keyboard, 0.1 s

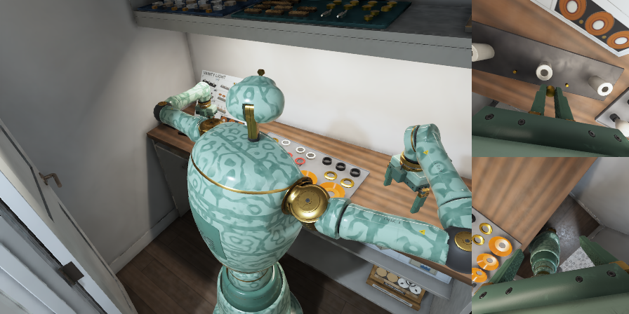R 436 685 597, -1 100 -1, 24 -1 -97, 110. L -237 833 1337, 2 100 -2, 91 -2 -41, 17. Base. Camera 1772, -7 63 78, 99 10 0

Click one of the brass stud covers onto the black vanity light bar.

L> a18 f5 w9 x7
